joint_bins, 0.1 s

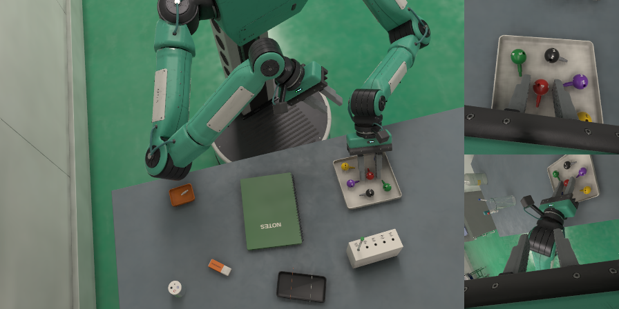R joints 68 37 -43 128 -110 91 112, 524 -83 279, 47 49 -73, -39 -63 -67, 36. L joints 46 17 -57 101 -155 76 35, 650 -27 22, 59 -31 -75, -47 -88 0, 32. Torso joints 611. Camera 977 -469 1216, -45 12 -89, 51 85 -15

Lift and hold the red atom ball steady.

128 128 128 128 128 128 128 83 128 128 128 128 128 128 128 74 128
